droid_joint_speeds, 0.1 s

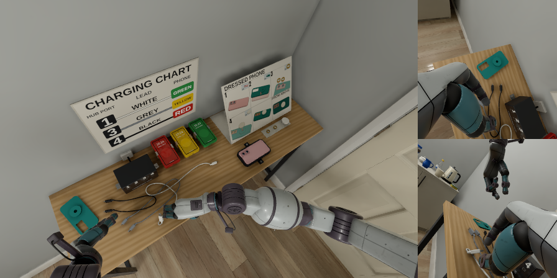R joints 38 14 -45 97 45 -36 -22, 657 197 63, 34 43 -84, 38 75 54, 9, tips 21 37 153, 23 79 155, 9 54 92. L joints 74 71 -72 105 68 -55 135, 724 375 192, 45 -69 -57, -23 -70 67, 12, tips 21 -35 153, 23 -81 155, 9 -54 92. Torso joints 550. Base. Camera 481 244 926, 36 -36 -86, -58 -81 9

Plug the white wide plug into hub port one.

[0.31, 0.03, -0.30, -0.32, 0.74, 0.15, -0.62, 0.93, 0.000, 0.000, 0.000, 0.000, 0.000, 0.000, 0.000, 0.000, 0.000, 0.00, 0.01, 0.00, 0.01, 0.00, 0.00, 0.01, 0.90, 0.000, 0.000, 0.000, 0.000, 0.000, 0.000, 0.000, 0.000, 0.000, 0.000, 0.000, 0.000, 0.00]
